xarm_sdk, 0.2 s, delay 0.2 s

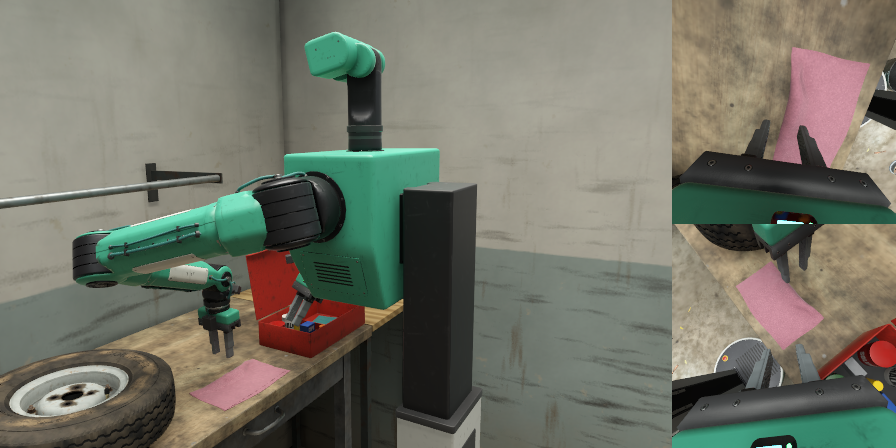R 358 -128 146, 27 46 -84, 87 -49 1, 35. L 492 15 77, 0 -7 -100, -100 0 0, 41. Base. Camera -492 971 656, 53 -83 -17, -84 -54 -2
right.set_servo_cartesian([357.8, -128.5, 146.1, 179.3, -32.4, 61.2])
right.set_gripper_position(268)
left.set_servo_cartesian([491.6, 14.6, 77.3, 179.9, -3.9, -90.1])
left.set_gripper_position(314)
base.move(0.0, 0.0, 0.0)

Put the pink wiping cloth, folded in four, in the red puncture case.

right.set_servo_cartesian([340.9, -133.8, 149.1, 180.0, -36.1, 56.4])
left.set_servo_cartesian([489.7, -47.7, 57.2, 178.6, -0.9, -89.3])
